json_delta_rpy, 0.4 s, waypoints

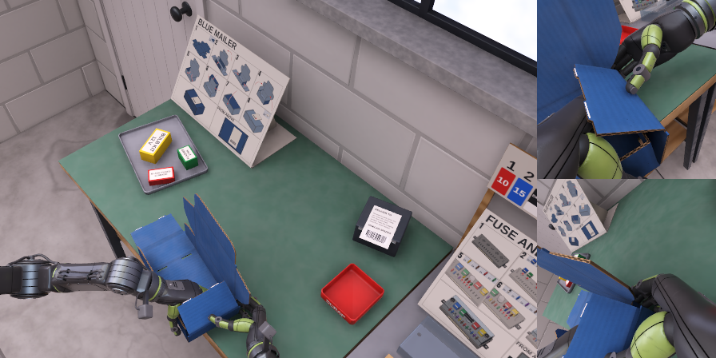R 507 -95 924, -30 93 -21, 92 22 -33, 78, tips 15 5 125, 20 97 126, 4 100 125, -13 100 121, -27 93 108. L 443 -56 872, -7 -34 -94, -95 31 -4, 75, tips 15 -2 124, 22 -92 125, 4 -92 125, -13 -92 121, -27 -93 108. Base. Camera 236 -541 2012, 43 47 -77, 74 -67 0

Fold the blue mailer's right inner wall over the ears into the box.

{"right": {"position": {"x": 0.6, "y": 4.9, "z": 1.8}, "rotation": {"roll": -0.6, "pitch": 2.0, "yaw": -5.5}, "grip": 0.75, "thumb": {"thumb_x": 0.5, "thumb_y": 2.3, "thumb_z": 0.0}, "index": {"index_x": 0.0, "index_y": -4.4, "index_z": 0.2}, "middle": {"middle_x": 0.0, "middle_y": -3.0, "middle_z": 0.0}, "ring": {"ring_x": 0.4, "ring_y": -2.2, "ring_z": 0.5}, "little": {"little_x": -0.2, "little_y": -0.2, "little_z": -0.3}}, "left": {"position": {"x": -0.8, "y": 0.6, "z": -5.9}, "rotation": {"roll": 0.1, "pitch": 1.3, "yaw": -0.1}, "thumb": {"thumb_x": -0.4, "thumb_y": -1.5, "thumb_z": 0.1}, "index": {"index_x": 0.1, "index_y": -2.3, "index_z": 0.0}, "middle": {"middle_x": 0.1, "middle_y": 0.3, "middle_z": -0.3}, "ring": {"ring_x": -2.3, "ring_y": 2.1, "ring_z": 1.4}, "little": {"little_x": -0.2, "little_y": -1.0, "little_z": -0.2}}}
